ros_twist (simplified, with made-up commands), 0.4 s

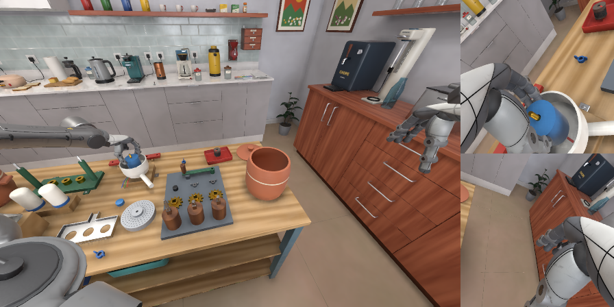R 567 -290 373, 0 0 -100, 100 0 0, 104, tips 9 -10 133, 25 112 135, 7 113 135, -11 113 131. L 536 642 135, 0 -1 -100, -100 1 0, 50, tips 13 -18 134, 26 -84 135, 7 -84 135, -11 -47 60. Base. Head 18 38. Camera 136 28 610, 75 24 -62, 31 -95 0

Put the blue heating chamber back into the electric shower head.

right_twist: {linear: {x: 0.000, y: -0.001, z: 0.000}, angular: {x: 0.00, y: 0.00, z: 0.00}}
right_gripper: {position: 0.104}
right_thumb: {thumb_x: 0.000, thumb_y: 0.000, thumb_z: 0.000}
right_index: {index_x: 0.000, index_y: 0.000, index_z: 0.000}
right_middle: {middle_x: 0.000, middle_y: 0.000, middle_z: 0.000}
right_ring: {ring_x: 0.000, ring_y: 0.000, ring_z: 0.000}
left_twist: {linear: {x: -0.001, y: 0.001, z: -0.013}, angular: {x: 0.00, y: 0.00, z: 0.00}}
left_gripper: {position: 0.035}
left_thumb: {thumb_x: -0.004, thumb_y: 0.040, thumb_z: 0.007}
left_index: {index_x: 0.001, index_y: -0.019, index_z: 0.003}
left_middle: {middle_x: 0.000, middle_y: -0.018, middle_z: 0.005}
left_ring: {ring_x: 0.000, ring_y: 0.000, ring_z: 0.000}
cmd_vel: {linear: {x: 0.000, y: 0.000}, angular: {z: 0.000}}
head: {pan: 0.00, tilt: 0.00}
